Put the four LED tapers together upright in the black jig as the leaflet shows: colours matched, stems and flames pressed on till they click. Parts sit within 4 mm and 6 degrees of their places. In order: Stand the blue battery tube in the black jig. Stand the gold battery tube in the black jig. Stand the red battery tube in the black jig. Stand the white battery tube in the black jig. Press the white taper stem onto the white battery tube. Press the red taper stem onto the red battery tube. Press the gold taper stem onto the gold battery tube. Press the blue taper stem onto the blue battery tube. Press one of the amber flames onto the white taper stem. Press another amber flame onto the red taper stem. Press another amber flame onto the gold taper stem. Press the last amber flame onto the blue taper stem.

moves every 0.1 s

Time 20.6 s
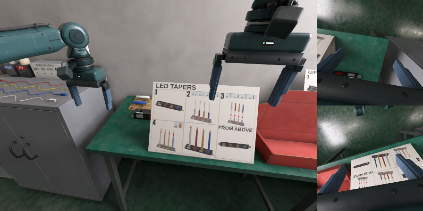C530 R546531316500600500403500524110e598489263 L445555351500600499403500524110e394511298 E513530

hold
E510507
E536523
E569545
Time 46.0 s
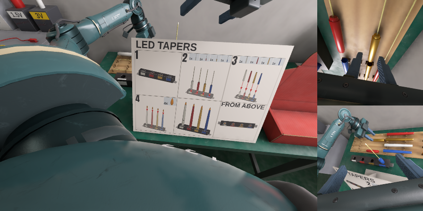C551 R529527349461565565592525530110e571476242 L497590411539592494517499599035e435544351 E546552

L499501507498493498500
L499500504499497499500
hold
L500500500
hold
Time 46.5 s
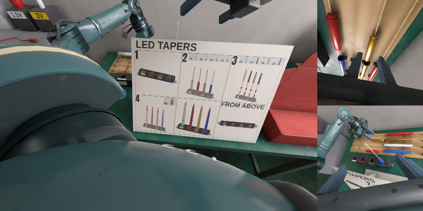C551 R529527349461565565592525530110e571476242 L497590412541591494512500599035e436544351 E546552

hold
hold
L501503500
L501507500
L502514500500500499500
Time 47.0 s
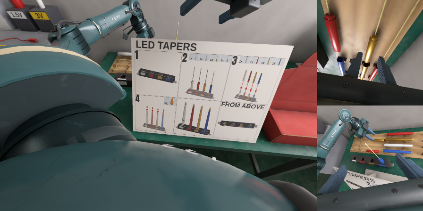C551 R529527349461565565592525530110e571476242 L497592412541591494513500599035e436545351 E546552

L502519500499500499500
L501522500
L500521500e501502500
L500516500
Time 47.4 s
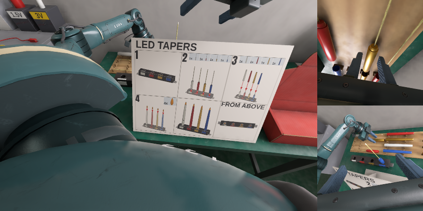C551 R529527349461565565592525530110e571476242 L498601412542591493513501599035e437547351 E546552

L500509501
L500505500
hold
hold
L500500500500500500466
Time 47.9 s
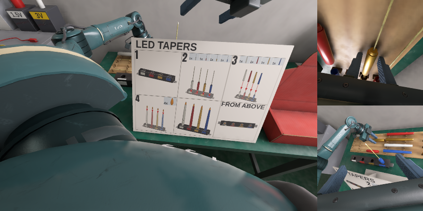C551 R529527349461565565592525530110e571476242 L498602412542591493513501599035e437547351 E546552

hold
hold
hold
hold
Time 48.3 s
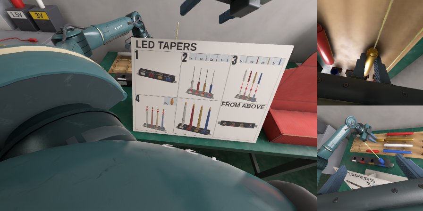C551 R529527349461565565592525530110e571476242 L498602412542591493513501599020e437547351 E546552

hold
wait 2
L500494500
L500488500
L500483500501501500500
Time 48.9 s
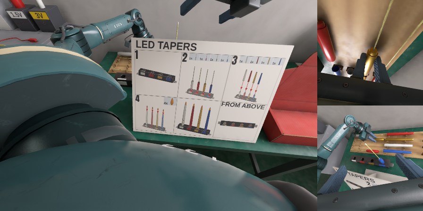C551 R529527349461565565592525530110e571476242 L498599412542591494513501599020e437546351 E546552

L500483498501502501500
L499484496503505502500
L499486494504509503500
L498488491506513505500
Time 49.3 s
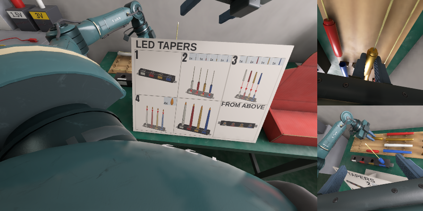C551 R529527349461565565592525530110e571476242 L497593410538592494522497597020e435544351 E546552

L498489490507515506500
L497490490508516506500
L497491490508516506500
L497492491509516506500
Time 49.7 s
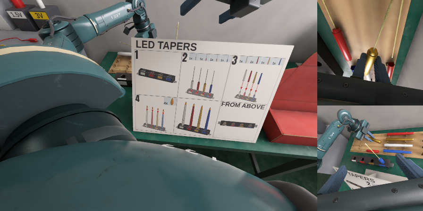C551 R529527349461565565592525530110e571476242 L496589406529596498545489589020e432542350 E546552

L497493492509517505500
L497493491509517505500
L497493491509516505500
L498493491509516504500
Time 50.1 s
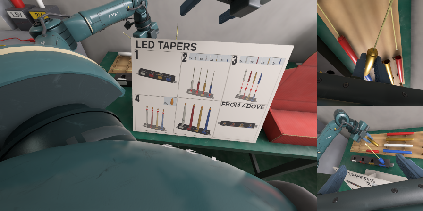C551 R529527349461565565592525530110e571476242 L495586402522597505566481573020e429540349 E546552

L497493491509516503500
L497493491510516503500
L497493491510516502500
L497493491510516502500
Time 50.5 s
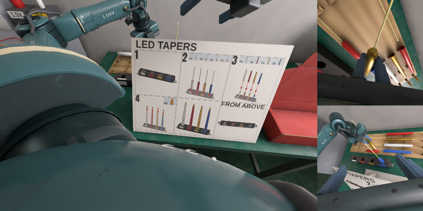C551 R529527349461565565592525530110e571476242 L493583399521597514581475552020e424538346 E546552

L497493491510516501500
L497493490510516501500
L497493490511516501500
L497493490511516500500
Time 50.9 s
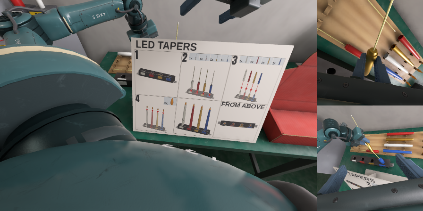C551 R529527349461565565592525530110e571476242 L492580395524594524591470527020e417534341 E546552

L498493490510516500500
L498493490510516500500
L498494490510516500500
L497494490511516499500
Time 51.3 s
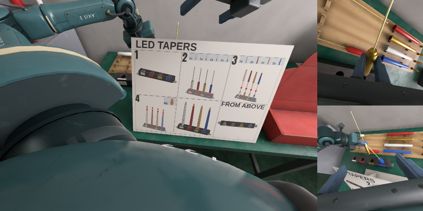C551 R529527349461565565592525530110e571476242 L491577391530591530594467504020e410530336 E546552

L497494490511516499500
L498494490511516499500
L499495489511516499500
L499495490511516499500
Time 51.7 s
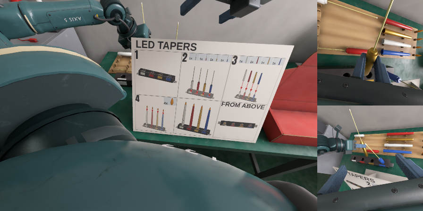C551 R529527349461565565592525530110e571476242 L490575386541584537591468473020e404525328 E546552

L500495490511516499500
L501496490511515499500
L501496491512515499500e490496484
L501496491512515498500
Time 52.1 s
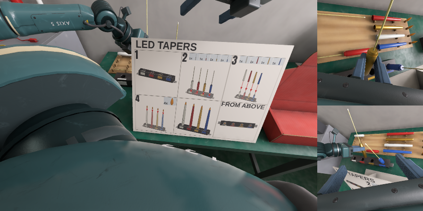C551 R529527349461565565592525530110e571476242 L491573382551576540581473449020e400522321 E546552

L502497491512515498500
L503498491512515497500
L503498491512515497500
L503498492512515496500
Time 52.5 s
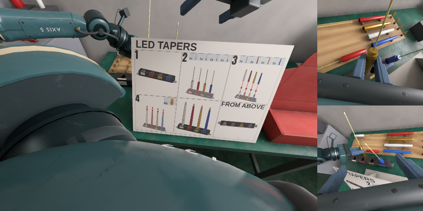C551 R529527349461565565592525530110e571476242 L492572378563567540567480428020e397521315 E546552

L504498492511515496500
L506498492511515495500
L506499491511515495500
L507499491511515495500
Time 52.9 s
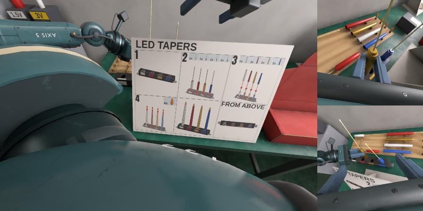C551 R529527349461565565592525530110e571476242 L494571374576555535548488413020e394523311 E546552

L508500491511515494500
L509500490511513495500
L509501490509511495500
L509501492507508497500
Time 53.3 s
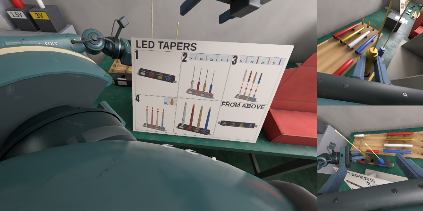C551 R529527349461565565592525530110e571476242 L497571371584546528533497406020e393533310 E546552

L508502495504505498500
hold
hold
L500500499
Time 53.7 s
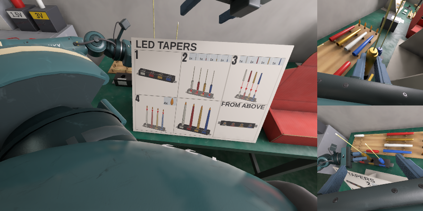C551 R529527349461565565592525530110e571476242 L499572369586543526529500404020e393535310 E546552

hold
L500501500
L500505500
L500510500
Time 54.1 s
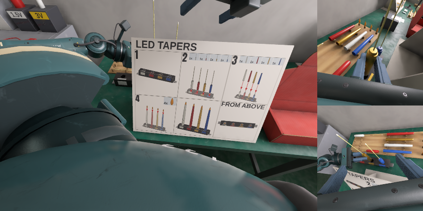C551 R529527349461565565592525530110e571476242 L499572369586543526529500404020e393535310 E546552

L500517500
L500521500
L500523500
L500523500
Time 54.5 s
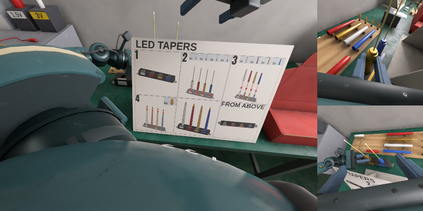C551 R529527349461565565592525530110e571476242 L499580369587543526529499404020e394538311 E546552

L500519500
L500514500
L500508499
hold
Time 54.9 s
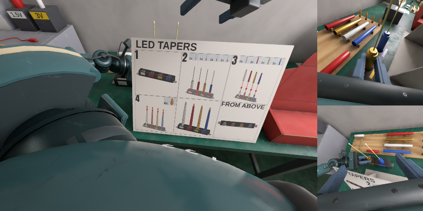C551 R529527349461565565592525530110e571476242 L500586369587543526529500404020e394540312 E546552

L500501500
hold
L500501500500500501515
hold
hold
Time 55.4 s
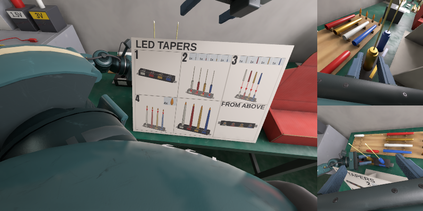C551 R529527349461565565592525530110e571476242 L500587369586543526529500404035e394540313 E546552

hold
hold
hold
hold
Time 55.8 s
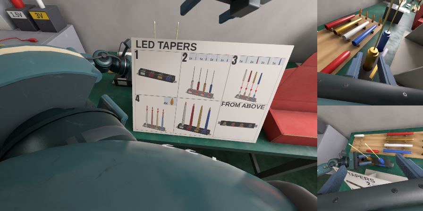C551 R529527349461565565592525530110e571476242 L500587369586543526529500404035e394540313 E546552

L495499498
L489497496e494508484
L483496495e492508478
L481496496499500500500
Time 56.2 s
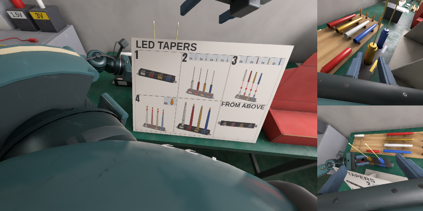C551 R529527349461565565592525530110e571476242 L494586368586543526529500404035e392542307 E546552

L483496500497500502500
L486497505494499504500
L489499509491496507500
L491499512489493510500
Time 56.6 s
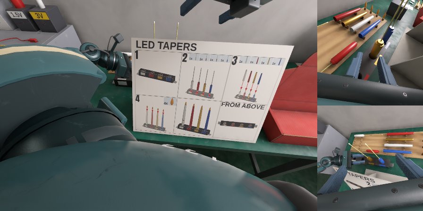C551 R529527349461565565592525530110e571476242 L489585370582552525533493406035e391538306 E546552

L492500513488489511500
L494500513488486510500
L495500512489483509500e509473514
L495500512489481508500e509478513
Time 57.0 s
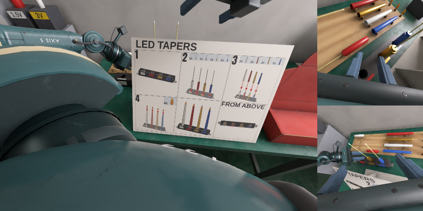C551 R529527349461565565592525530110e571476242 L486584375567568530553485417035e395524312 E546552

L495500511489479506500e509482512
L495500510489478505500e507489511
L496501509489478505500
L496501509489479504500
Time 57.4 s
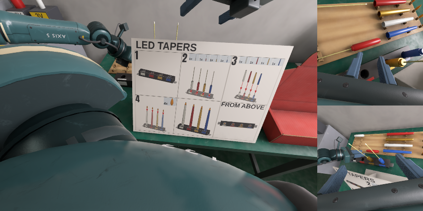C551 R529527349461565565592525530110e571476242 L484585379550579537577479440035e398520317 E546552

L496501508488479504500
L496501507488478503500
L498501506488478503500
L498502505488479502500
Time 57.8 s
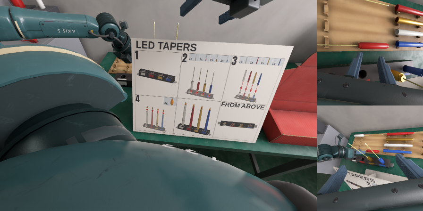C551 R529527349461565565592525530110e571476242 L483586382534587535592475470035e401522323 E546552

L499502505488479502500
L499502504488479501500
L500502504488479501500
L500502503488479500500
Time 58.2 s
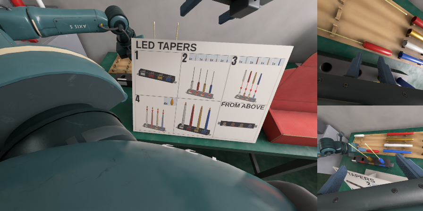C551 R529527349461565565592525530110e571476242 L483586384524592530597475500035e405526330 E546552

L501502502487479500500
L501502502487479499500
L502502502488479499500
L503502501488479499500
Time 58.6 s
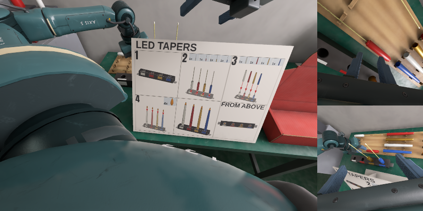C551 R529527349461565565592525530110e571476242 L483587385516597517590478538035e410530335 E546552

L503502501488480498500
L503502502488480497500
L504503501488480496500
L505503501489480496500
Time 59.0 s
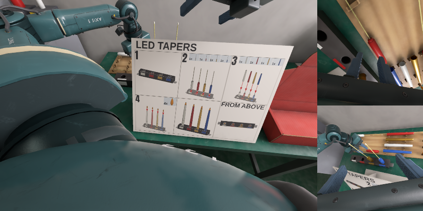C551 R529527349461565565592525530110e571476242 L485588385517598505574484566035e414533339 E546552

L505502502489479495500
L505502502489479494500
L506502502490480493500
L506501503490480493500
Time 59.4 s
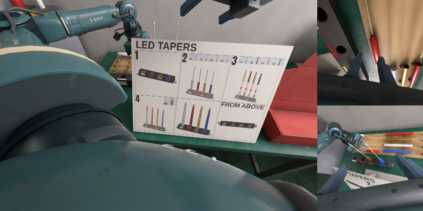C551 R529527349461565565592525530110e571476242 L487589386526597496550491586035e415534340 E546552

L506501504491479492500
L507501504492479492500
L506501505493481493500
L506501506494484493500
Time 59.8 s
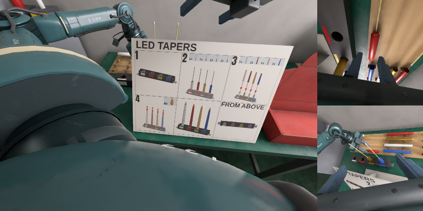C551 R529527349461565565592525530110e571476242 L490590388537593494522498598035e415534340 E546552

L504501505495489495500
L503501504497493497500
hold
L501500501
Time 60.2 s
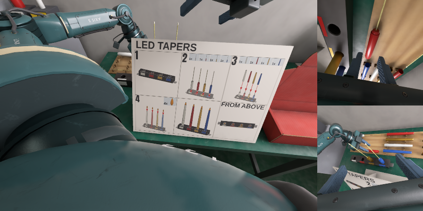C551 R529527349461565565592525530110e571476242 L491590390541591494513501599035e415534340 E546552

L500500500500500500500
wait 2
L500503500
L500508500
L501514500
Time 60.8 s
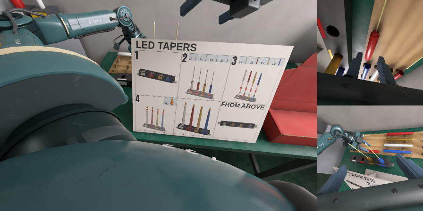C551 R529527349461565565592525530110e571476242 L491592390541591494513501599035e415534340 E546552

L501519500
L501522500
L501521500
L501516500
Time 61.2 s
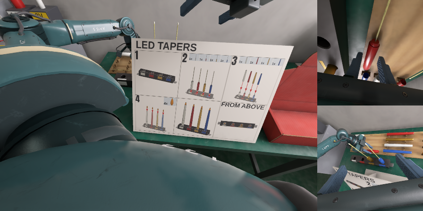C551 R529527349461565565592525530110e571476242 L492601389541591494513501599035e416536341 E546552

L500510500
L500504500
hold
hold
L500500500500500500466
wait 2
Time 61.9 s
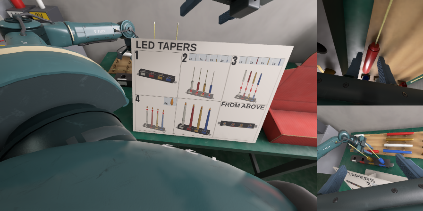C551 R529527349461565565592525530110e571476242 L492602389542591494513501599035e417537341 E546552

hold
hold
hold
hold
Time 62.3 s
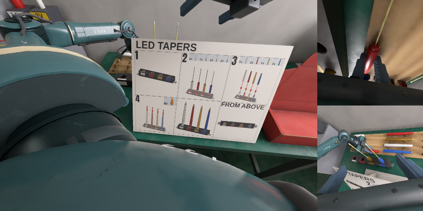C551 R529527349461565565592525530110e571476242 L492602389542591494513501599020e417537341 E546552

hold
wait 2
L500495500
L500489500
L499484500
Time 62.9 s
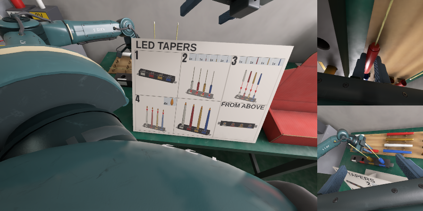C551 R529527349461565565592525530110e571476242 L492599389541591494513501599020e416536341 E546552

L499483500501502500500
L498484498502505502500
L497486497504508503500
L495487497506512504500
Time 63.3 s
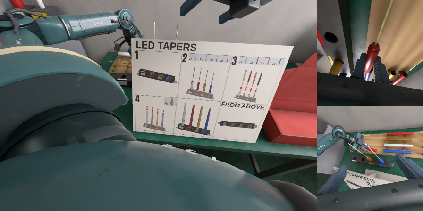C551 R529527349461565565592525530110e571476242 L490593389538592494521497598020e416535340 E546552

L494489497508515505500
L494490496508516506500
L494491496508516506500
L494492497508516506500
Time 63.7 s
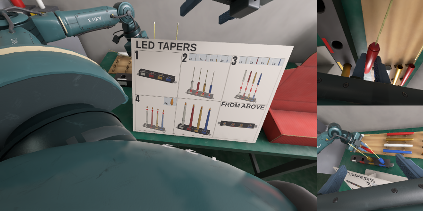C551 R529527349461565565592525530110e571476242 L488589387530595498544488589020e415534339 E546552

L495494497509516505500
L495494497509516504500
L495493496509516504500
L495493497509516504500
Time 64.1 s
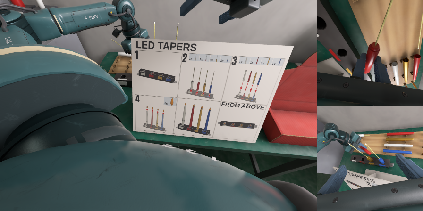C551 R529527349461565565592525530110e571476242 L486586386524597504564481574020e413532338 E546552

L496494497509516503500
L496494497510516503500
L496494496510516502500e491495492
L496494496510516502500e491496491
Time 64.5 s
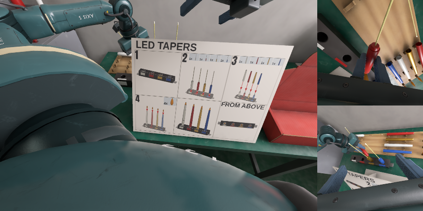C551 R529527349461565565592525530110e571476242 L484583385523597513580474554020e410529335 E546552

L497494497510516501500
L497495497510516501500
L497495496510516501500
L497495496510516501500
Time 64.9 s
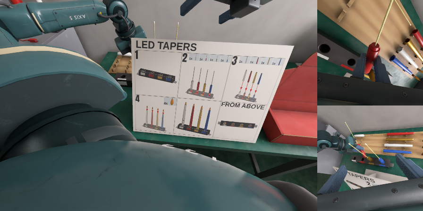C551 R529527349461565565592525530110e571476242 L483581383525594521591469529020e406527331 E546552

L497496496510516501500
L498496496510516500500
L498496496510516500500
L498495497510516500500
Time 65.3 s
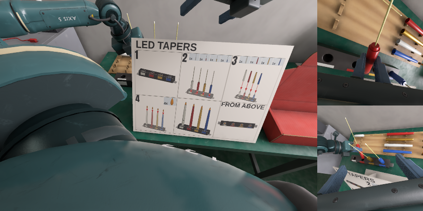C551 R529527349461565565592525530110e571476242 L482579381531591528594467502020e403523325 E546552

L498496496510516500500
L498497496510516499500
L499497496510515499500
L499497496511515499500
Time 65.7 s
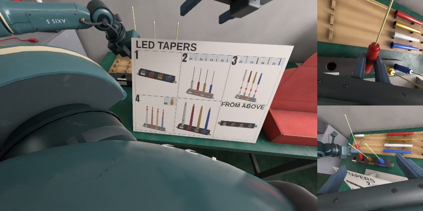C551 R529527349461565565592525530110e571476242 L481578380539586533592468476020e399520319 E546552

L499497496511515500500
L499498496511516499500e493500486
L500498497511515499500
L499498497511515498500
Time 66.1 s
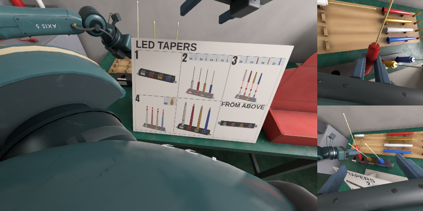C551 R529527349461565565592525530110e571476242 L481577378548579537583472451020e396519314 E546552

L500498496511515498500
L500498496511515497500
L500498497511515497500
L500499497511515497500
